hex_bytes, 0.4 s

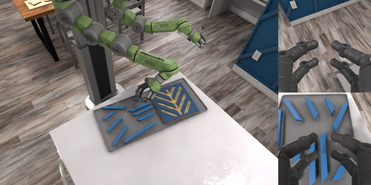R 16 992 708, -66 68 -32, -44 0 90, 21, tips 18 -19 147, 18 19 147, -18 19 147, -18 -18 147. L 478 984 1194, 74 67 9, 12 0 -99, 21, tips 18 19 146, 18 -19 147, -18 -19 147, -18 19 147. Base. Camera 1108, 1 80 60, 100 -1 0

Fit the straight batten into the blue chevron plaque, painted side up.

7FF7F280B800800800D318008008008008008008008008008008008007FE80E7F8805803805D50800800800800800800800800800800800800B6B3598FE
